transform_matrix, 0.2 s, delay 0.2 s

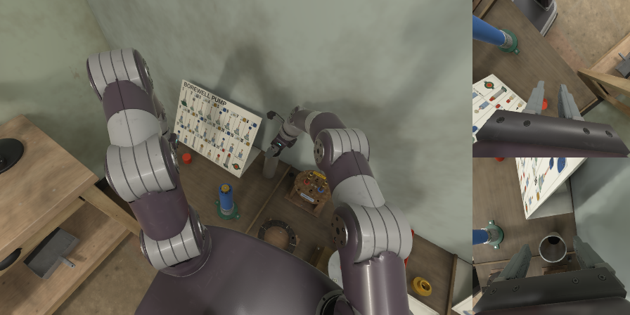R 559 109 208, 6 30 -95, 99 -16 1, 83. L 307 437 248, -14 -7 -99, -42 91 -1, 29. Base. Head 24 56. Camera 8 32 931, 51 23 -83, 41 -91 0
right matrix: 0.153 0.986 0.058 0.559 0.939 -0.164 0.301 0.109 0.307 0.008 -0.952 0.208; gripper: 0.083
left matrix: -0.895 -0.423 -0.143 0.307 -0.417 0.906 -0.072 0.437 0.160 -0.005 -0.987 0.248; gripper: 0.029
base: 0.000 0.000 0.000
head: 0.419 0.977

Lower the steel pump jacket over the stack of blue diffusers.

right matrix: 0.153 0.986 0.058 0.559 0.939 -0.164 0.301 0.109 0.307 0.008 -0.952 0.181
